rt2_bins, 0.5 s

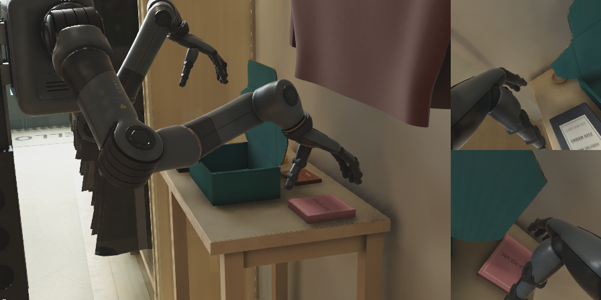R 547 -313 68, 1 2 -100, 100 -4 1, 96, tips 17 -24 117, 30 117 116, 6 119 118, -19 119 114. L 468 191 223, 0 0 -100, -100 0 0, 96, tips 17 13 122, 29 -106 123, 6 -107 125, -18 -107 121. Base. Camera -123 -1493 511, 35 90 -26, 93 -37 -3

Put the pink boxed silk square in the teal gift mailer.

0 129 127 120 126 128 124 0 128 130 127 128 129 127 128 128 128 128 128 127 128 128 128 128 128 128 0 128 128 128 128 128 128 128 128 128 128 128 128 128 128 128
